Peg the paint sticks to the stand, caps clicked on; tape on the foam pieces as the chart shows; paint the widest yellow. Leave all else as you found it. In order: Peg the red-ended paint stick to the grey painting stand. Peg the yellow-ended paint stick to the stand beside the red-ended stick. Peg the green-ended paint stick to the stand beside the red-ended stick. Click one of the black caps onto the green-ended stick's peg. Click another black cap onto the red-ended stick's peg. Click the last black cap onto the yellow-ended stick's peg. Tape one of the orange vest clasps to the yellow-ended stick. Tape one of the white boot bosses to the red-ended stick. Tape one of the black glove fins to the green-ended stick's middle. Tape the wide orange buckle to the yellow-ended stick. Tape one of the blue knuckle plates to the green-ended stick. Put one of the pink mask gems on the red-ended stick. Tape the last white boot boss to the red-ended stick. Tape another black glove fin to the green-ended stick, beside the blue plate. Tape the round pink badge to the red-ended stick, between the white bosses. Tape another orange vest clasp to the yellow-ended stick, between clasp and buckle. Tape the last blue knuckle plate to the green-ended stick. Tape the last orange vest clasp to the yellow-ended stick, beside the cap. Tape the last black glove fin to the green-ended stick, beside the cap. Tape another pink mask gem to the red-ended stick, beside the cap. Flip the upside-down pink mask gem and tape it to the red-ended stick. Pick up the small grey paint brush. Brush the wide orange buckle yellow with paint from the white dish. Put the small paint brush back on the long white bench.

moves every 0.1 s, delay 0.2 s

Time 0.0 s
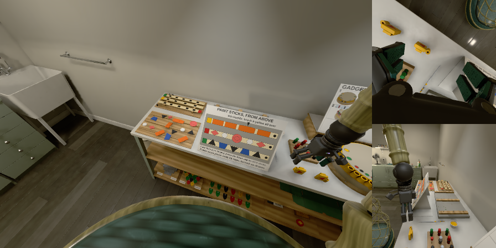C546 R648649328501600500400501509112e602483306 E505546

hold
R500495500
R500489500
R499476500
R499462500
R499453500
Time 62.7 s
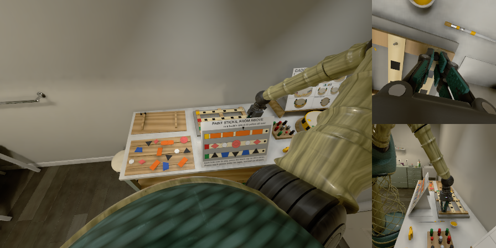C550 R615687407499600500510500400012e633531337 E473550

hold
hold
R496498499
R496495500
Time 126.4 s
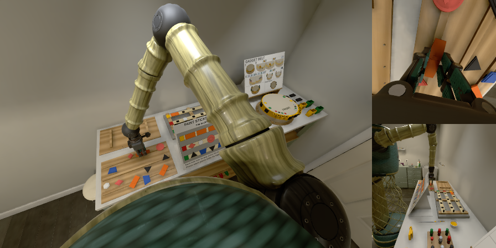C550 R431687353500600500538500407026e493527366 E473550

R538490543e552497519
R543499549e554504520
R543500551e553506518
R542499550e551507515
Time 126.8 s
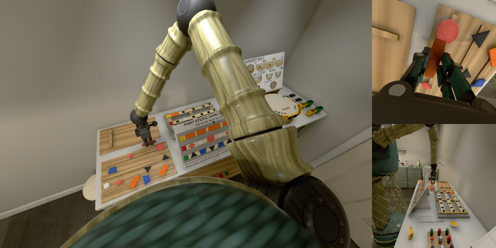C550 R445680369500600500538500407026e514524372 E473550

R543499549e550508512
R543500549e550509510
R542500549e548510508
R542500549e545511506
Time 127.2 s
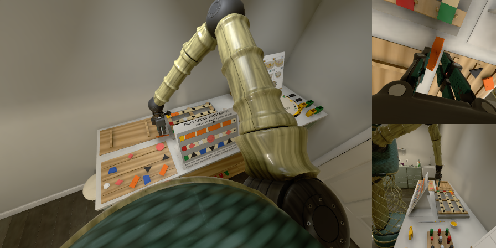C550 R463680391499600499538500407025e537528378 E473550

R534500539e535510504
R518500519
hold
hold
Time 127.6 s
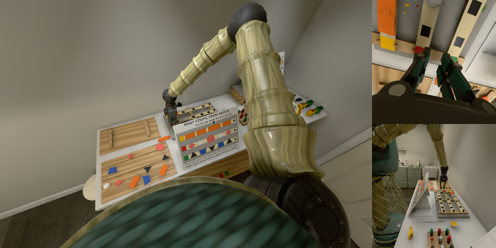C550 R477680406499600499538499407025e551532380 E473550

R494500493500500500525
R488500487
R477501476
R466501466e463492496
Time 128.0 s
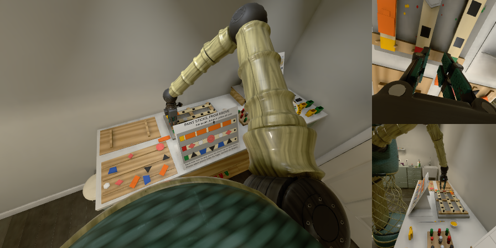C550 R475680404499600499538499407048e549531380 E473550

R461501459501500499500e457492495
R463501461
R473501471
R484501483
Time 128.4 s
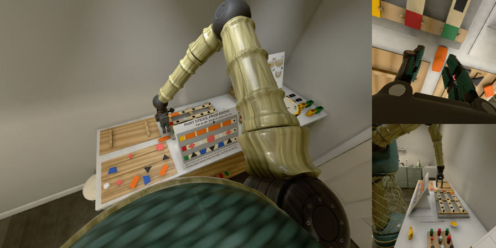C550 R460681388500600500538500407050e532528378 E473550

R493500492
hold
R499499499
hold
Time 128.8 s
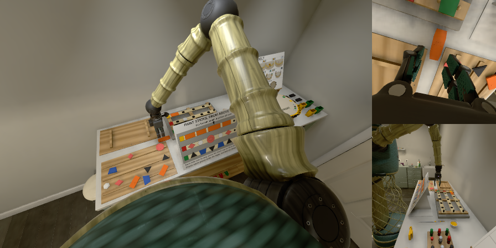C550 R456681383500600500538500407050e526527377 E473550

hold
hold
R504505501498499506500
R508511501495499512500
R513517502492499517500e557530515
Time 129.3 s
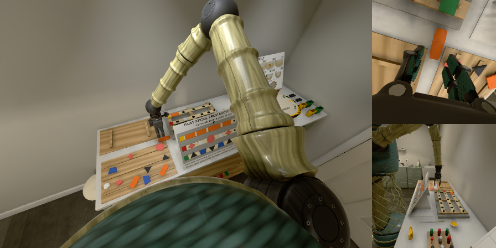C550 R456681383500600500538500407050e526527377 E473550

R514519504491499521500e565537514
R513520504491499521500e570546512
R510519503493499517500e563549508
R508519502496499511500e546544504
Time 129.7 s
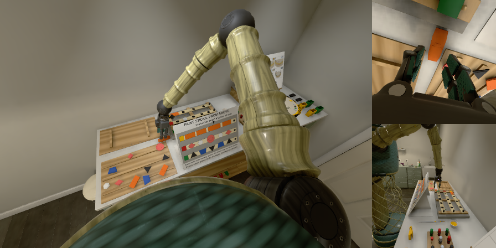C550 R460688384474596488540499408050e554543383 E473550

R504517501e525529502
R501512500500500502475e508514501
R499506499e501506501
Re501500500
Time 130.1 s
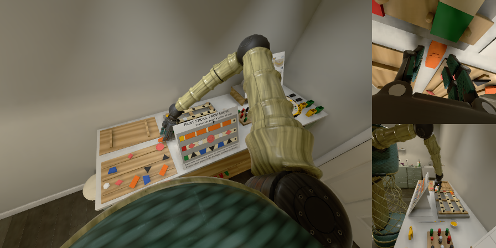C550 R462696385462591483541500409049e566556384 E473550

hold
R500498500
R500490500
R501478501
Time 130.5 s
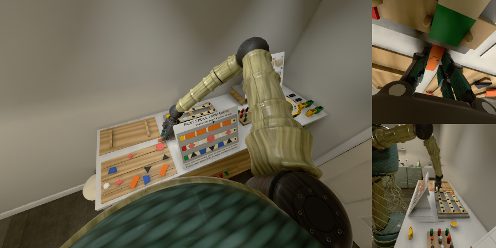C550 R462696385461591483541500409026e566556385 E473550

R504463505
R512459515
R525472531
R536488544499501500500
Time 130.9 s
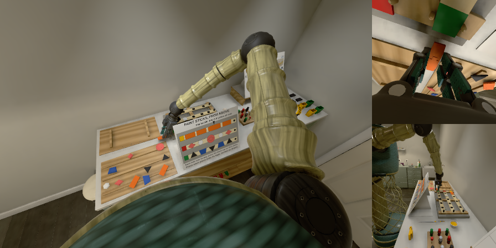C550 R464685387461591483541501409026e573548382 E473550

R542497549e542521492
R541500549e537521492
R541500548500501500500e530517492
R540499549e524516493
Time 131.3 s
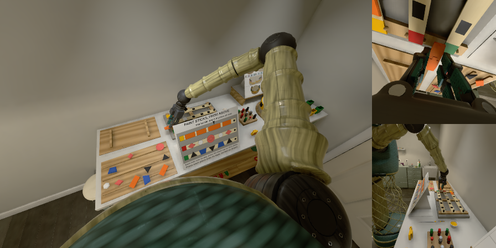C550 R479680405461590483540500408026e591555378 E473550

R540499549e519514494
R541500549501501499500e513512496
R541500549e510513497
R539499548500501500500
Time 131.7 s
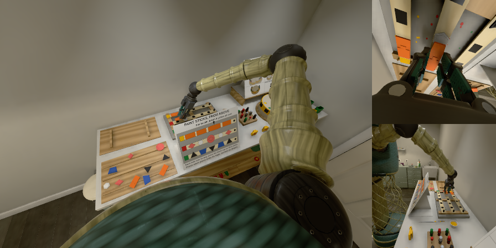C550 R497679427461590483540500408026e599561375 E473550

R537500545500501500500
R531500539
R522504527501501499500
R511505514
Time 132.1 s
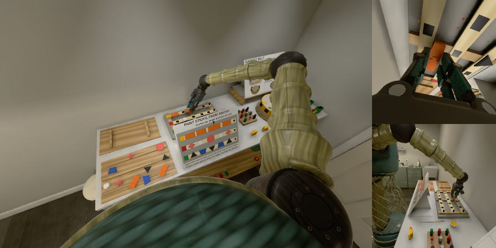C550 R513679447460590483538499408026e600567375 E473550

R503503505
hold
hold
hold
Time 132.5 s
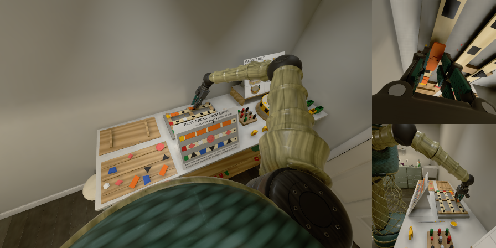C550 R518681453461590484538500407026e599568376 E473550

hold
hold
R498499499
hold
hold
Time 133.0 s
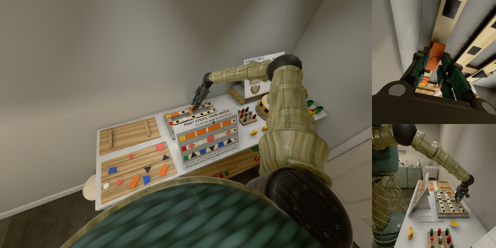C550 R518681453461591484538500407026e599568376 E473550

hold
R501504500
R501509501
R501511501
R500509501500500500516
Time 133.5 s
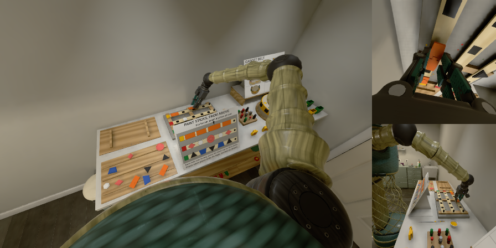C550 R518682453461591484538500407026e599569376 E473550

R500504500
hold
hold
hold
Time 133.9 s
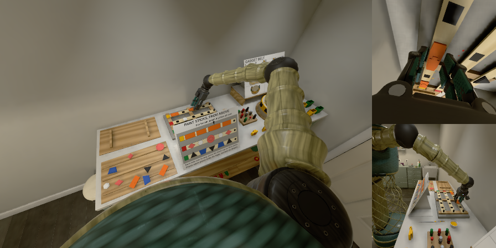C550 R518685453461591484538500407043e598571376 E473550

R499496499
R499492499501500497500
R496494498504500490500e490484504
R493499497507500483500
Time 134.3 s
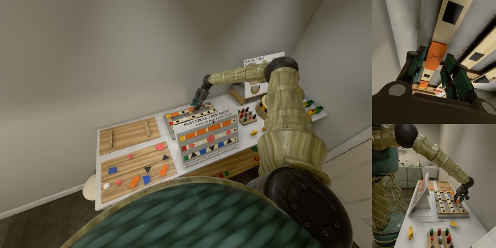C550 R518684453461591484538500407042e598569376 E473550

R490503496509499479500
R491503496509499478500
R493501497507500482500
R497500499505500487472
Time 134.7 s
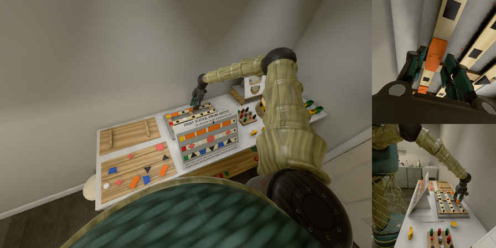C550 R516685452484599494538500408042e585557380 E473550

R499501499
hold
R500500500500500499500
R499500500
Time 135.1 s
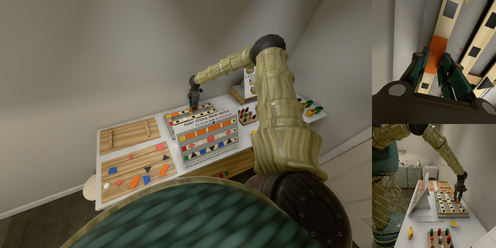C550 R515685452499600500538500408014e578553382 E473550

R499502499
R500504499
R500505499
R500505499
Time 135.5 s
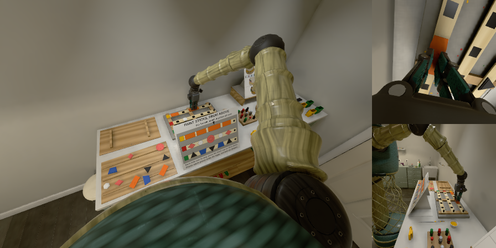C550 R515686452500600500538500408014e577553382 E473550

R499504499
hold
hold
R499496499e506500498
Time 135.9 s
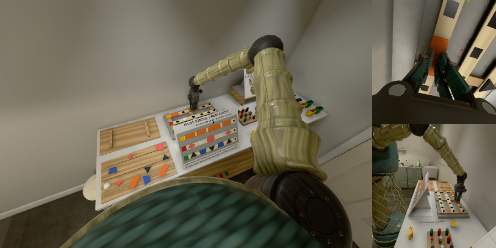C550 R515687452500600500538500408014e576554382 E473550

R498488497500501500500e505494498
R489480489500507500500e500483497
R481478480500513500500e496478497
R484485484500509500500e501490498
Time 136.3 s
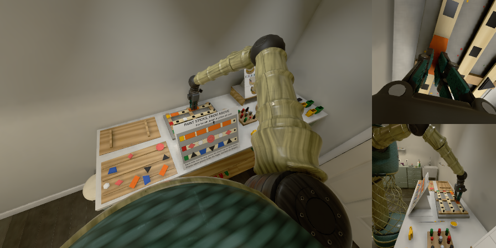C550 R514684451500600500536500407014e577550381 E473550

R493495494e508505499
R500501499499501500500e513513499
R495502494499505500532e505504499
R476500476500516500500e487489501
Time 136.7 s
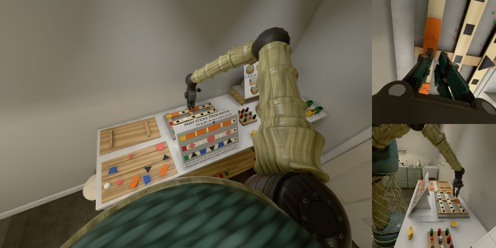C550 R509679446500600500526500404014e580550381 E473550

R459497459501525500500e474479502
R452497452500529499500e467476501
R452498452500529499500e464479501
R454499453500528500500
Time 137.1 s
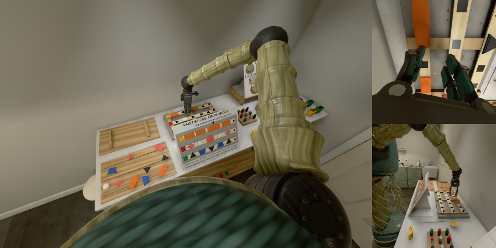C550 R496679433499600500500500400046e568542380 E473550

R459500453499527500500
R462500452499527501500e456478496
R463500451500525500500e456479494
R462499447500523500500
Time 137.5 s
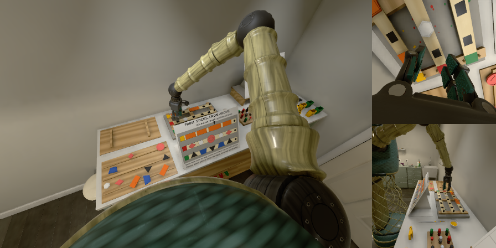C550 R482679417500600500464500407046e557535381 E473550

R463500446499522500500
R466500445499520500500e447479486
R469501444499518500500e446480483
R472500444500517500500e444481479
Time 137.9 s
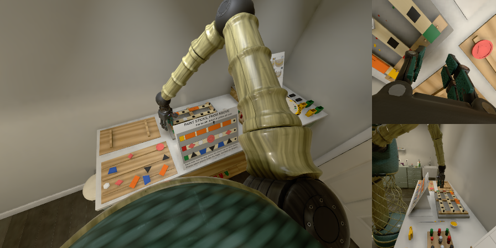C550 R464679392500600501431500428046e529523376 E473550

R473500442500516500500e442480474
R475501440499513500500
R477501440499511500500
R480501439499510500500
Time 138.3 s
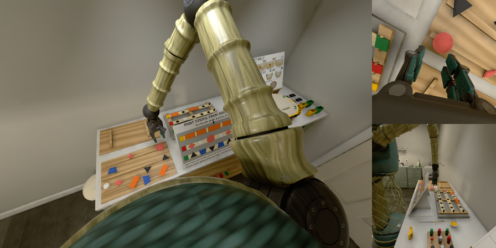C550 R452680367500600501415500447046e503514364 E473550

R483501438500508500500e437484452
R486501438500506500500e449490457
R488501439499504500500e462496466
R491502443499503500500e474501477
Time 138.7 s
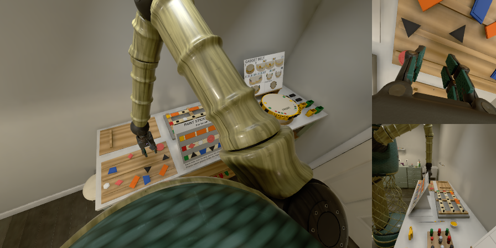C550 R444681341500600501409501459046e476508344 E473550

R493502451e485504489
R495501464499501501500e498507504
R497500479e505508511
Re505505509
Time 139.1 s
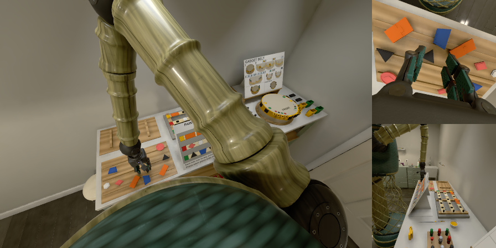C550 R440681318500600501408501462046e468509338 E473550

R500501498
R499500500500500500500
hold
R501501499502500500500e500503502
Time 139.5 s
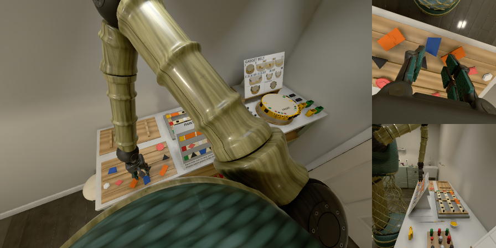C550 R440682315500600500407500462046e469510339 E473550

R504506496504500501500e501510508
R507513493508500503500e506524523
R509519491513500505500e512544539
R509521489515500507500e514558544
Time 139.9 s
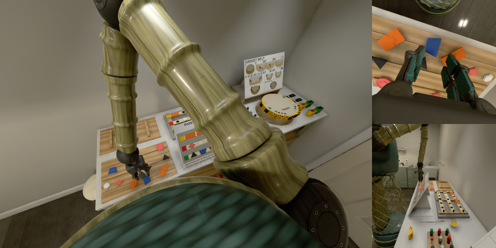C550 R441683314499600503407500462046e469512341 E473550

R506520492511501506500e512555536
R503517497507501503500e505540521
R501514500e503528512
R500512501501500500479e505522510
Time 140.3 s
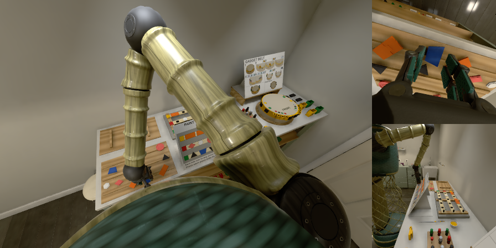C550 R444691310491597521407500463046e474536358 E473550

R500507501
hold
hold
R500500499
